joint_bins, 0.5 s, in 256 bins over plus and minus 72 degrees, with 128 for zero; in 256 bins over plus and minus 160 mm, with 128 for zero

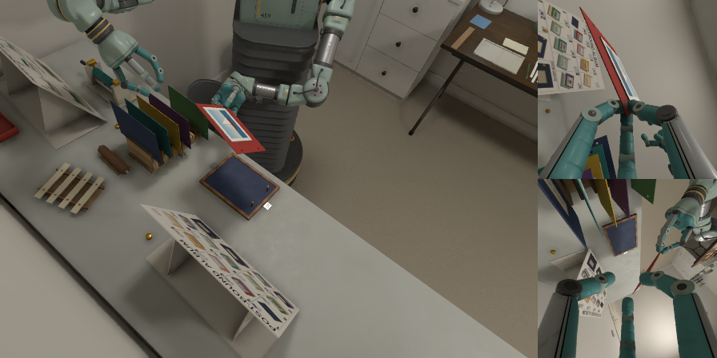R joints 94 51 -64 61 -105 120 59, 584 -334 348, 15 64 -76, -20 77 61, 39, tips 0 -28 147, 24 14 146, -23 14 146. L joints 54 -5 -96 92 83 113 79, 528 -152 241, 91 -11 40, -30 49 82, 0, tips 0 8 146, 5 -4 146, -5 -4 145. Torso joints 362. Base. Camera 1272 -93 968, -56 9 -82, -2 99 12

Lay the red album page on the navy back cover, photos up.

134 126 109 114 108 133 127 71 128 128 128 128 128 128 128 128 128 124 131 131 131 150 133 105 58 128 128 128 128 129 128 128 128 128 128 128 128 128
